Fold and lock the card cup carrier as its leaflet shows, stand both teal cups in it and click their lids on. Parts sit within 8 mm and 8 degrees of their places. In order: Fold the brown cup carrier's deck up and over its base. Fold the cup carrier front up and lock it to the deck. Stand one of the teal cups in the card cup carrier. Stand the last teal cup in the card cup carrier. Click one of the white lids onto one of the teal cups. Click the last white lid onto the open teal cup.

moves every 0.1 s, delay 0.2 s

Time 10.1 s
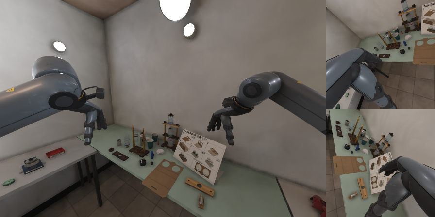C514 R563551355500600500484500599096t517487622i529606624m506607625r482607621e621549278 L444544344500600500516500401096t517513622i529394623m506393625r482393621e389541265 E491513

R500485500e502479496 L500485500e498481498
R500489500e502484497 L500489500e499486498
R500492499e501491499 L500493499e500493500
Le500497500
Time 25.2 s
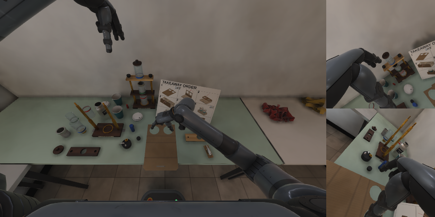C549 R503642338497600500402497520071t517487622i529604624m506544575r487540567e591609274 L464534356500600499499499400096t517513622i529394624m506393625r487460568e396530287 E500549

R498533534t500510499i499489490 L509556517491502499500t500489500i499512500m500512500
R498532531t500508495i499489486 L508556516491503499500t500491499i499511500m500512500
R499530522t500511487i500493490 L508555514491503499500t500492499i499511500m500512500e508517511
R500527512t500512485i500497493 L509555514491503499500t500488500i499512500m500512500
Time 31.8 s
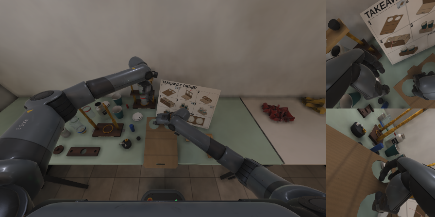C549 R502659356498594535402490519015t518524608i526566610m506545563r486542557e585613271 L484620377500588453485454413030t517477624i526430624m506430624r487459567e421563307 E500549

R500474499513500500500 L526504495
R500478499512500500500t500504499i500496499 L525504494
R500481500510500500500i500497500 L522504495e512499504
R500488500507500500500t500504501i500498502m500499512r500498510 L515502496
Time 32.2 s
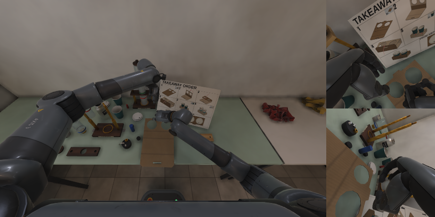C549 R502646357498584554402487517010t518526607i525560607m506545563r486542557e588615265 L494622374500588453485454413030t517477624i526430624m506430624r487459567e427565309 E500549

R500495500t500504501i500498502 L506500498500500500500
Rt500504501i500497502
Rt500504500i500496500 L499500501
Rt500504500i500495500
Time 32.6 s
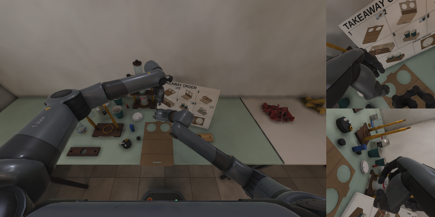C549 R502640357498578563402485515004t518530608i525558609m506543572r487540564e588616262 L501623373500588453485454413030t517477624i526430624m506430624r487459567e430565310 E500549

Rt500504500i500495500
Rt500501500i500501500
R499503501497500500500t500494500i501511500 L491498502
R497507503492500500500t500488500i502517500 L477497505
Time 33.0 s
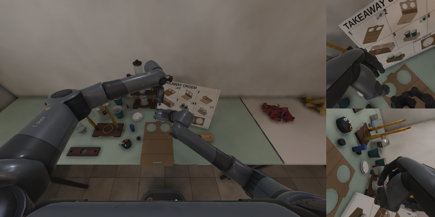C549 R502641357498578563402485515000t518535608i524552609m506544575r487540567e588616262 L501623373500588453485453413030t517477624i526430624m506430624r487459567e430565310 E500549

R495512505487500500500t500484500i502519500 L462495508
R494516506484500500500t500486501i502515500 L452494510
R494517507482500500500t500490501 L453493510
R494517507481500500500t500496500 L462494508500500501500
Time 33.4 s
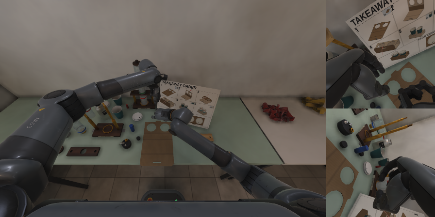C549 R501644358498584554402487517015t518525608i526568609m506544575r487540567e587614267 L492622375500588453485454413030t517477624i526430624m506430624r487459567e425564309 E500549

R495517507481500500500 L477496504
R496518507481500500500 L492499501
R496519507482500500500
R496519507482500500500
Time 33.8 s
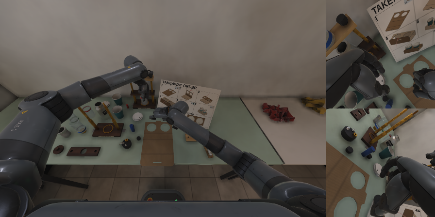C549 R498652360498596529402492520028t518516608i527577609m506544575r487540567e583610278 L476619378500588453486454413030t517477624i526430624m506430624r487459567e418563306 E500549

R495519505486500500500
R496521504491500500500
R498524502
R500526501499500500500
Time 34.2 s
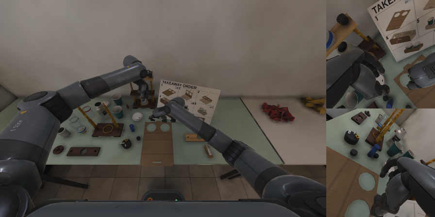C549 R496660361498600504402497521028t518516608i527577609m506544575r487540567e575606287 L476619378499588453486454413030t517477624i526430624m506430624r487459567e417563306 E500549

R501519500
hold
R500501500
hold
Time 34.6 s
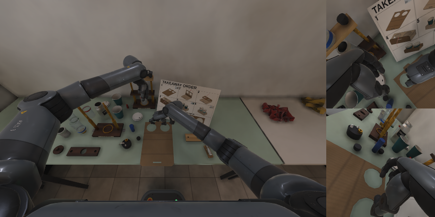C549 R496670362498600500402498521028t518516608i527577609m506544575r487540567e570606288 L476619378499588453486454413030t517477624i526430624m506430624r487459567e418563306 E500549

hold
R500507500
R499516500
R499522500500500501500
R499522501
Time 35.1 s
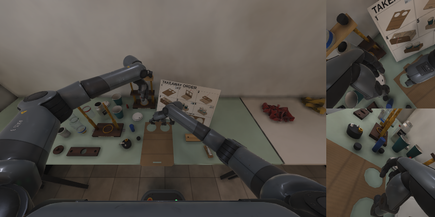C549 R496672362498600500402498521028t518516608i527577609m506544575r487540567e570606288 L476619378499588453486454413030t517477624i526430624m506430624r487459567e418563306 E500549

R500519501
R500515500
R501509500
R500503499
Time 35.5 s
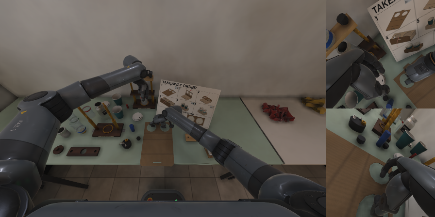C549 R495681362497600500402497521028t518516608i527577609m506544575r487540567e565607288 L476619378499588453486454413030t517477624i526430624m506430624r487459567e418563306 E500549

hold
R500500500
hold
hold
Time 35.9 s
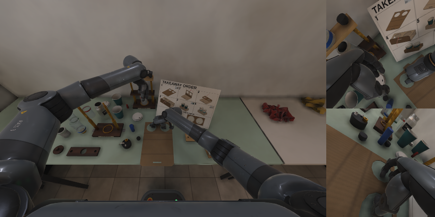C549 R495683362497600500402497521028t518516608i527577609m506544575r487540567e564607288 L476619378499588453486454413030t517477624i526430624m506430624r487459567e418563306 E500549

R500501500
hold
R500502501t499499500
Rt499501500i500499500
Rt499505500i499495500
hold
Ri499495500
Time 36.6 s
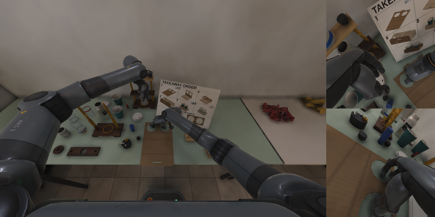C549 R495684362497600500402497521027t517516608i527576609m506544575r487540567e564607289 L476619378499588453486454413030t517477624i526430624m506430624r487459567e418563306 E500549

Rt500503500i499495500
Ri499495500
Rt500502500i499495500
Rt500503500i499495500
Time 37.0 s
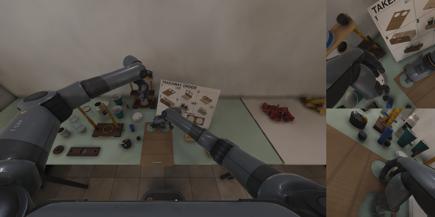C549 R495684362497600500402497521019t517521607i526569609m506544575r487540567e564607288 L476619378499588453486454413030t517477624i526430624m506430624r487459567e417563306 E500549

Rt500504500i499495500
Ri499495500
Rt501501500i500498499
Rt501503499i500496497m500500497r500500498
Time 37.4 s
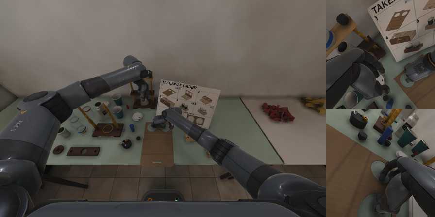C549 R495684362497600500402497521015t517523608i526565610m506544575r487540567e564607288 L476619378499588453486454413030t517477624i526430624m506430624r487459567e417563306 E500549

Rt501504499i500495497r500500497
Rm500500497
Rt500503499m500500497r500500497
R500502499m500500497r500500497
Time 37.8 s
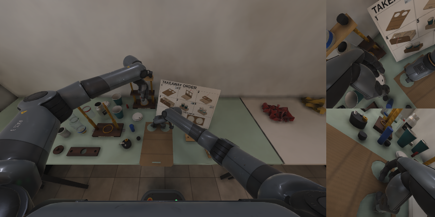C549 R495684362497600500402497521015t517524608i526566610m506544572r487541564e564607288 L476619378499588453486454413030t517477624i526430624m506430624r487459567e417563306 E500549

hold
Rm500500497r500500497
R500497499501500500500
R500489499504500500500 L500500500500499499500
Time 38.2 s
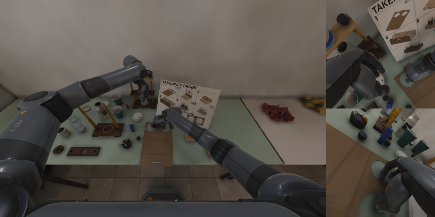C549 R495684362497600500402497521014t517524608i526566610m506544569r487541561e564607288 L476619378499588453486454413030t517477624i526430624m506430624r487459567e417563306 E500549

R501481499508500500500m500500497r500501498 L501500500
R501476497510500500500 L503500499
R501473496511500500500 L506500498
R501470496513500500500m500501498r500501498 L508501498
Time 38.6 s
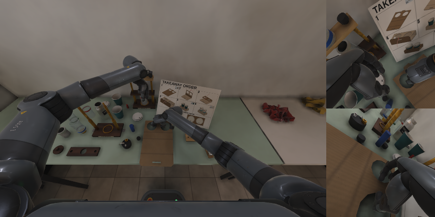C549 R496678362497600508402496521014t517524608i526566610m506544566r487541559e568608286 L476620378501588453486454413030t517477624i526430624m506430624r487459567e418563305 E500549

R502468495514500500500 L512502497e505498503
R503467495515500500500 L515502497
R504467494515500500500 L519502496
R504467493515500500500 L521503495
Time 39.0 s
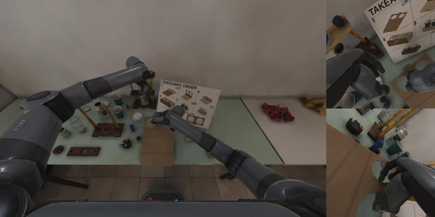C549 R497665361498596528402492520015t517524608i526566610m506545564r486542556e577611279 L480620377500588453486454413030t517477624i526430624m506430624r487459567e419563306 E500549

R504469493515500500500 L524504494
R505471494514500500500 L525504494
R505475494513500500500 L526504494
R505478494512500500500 L525504495
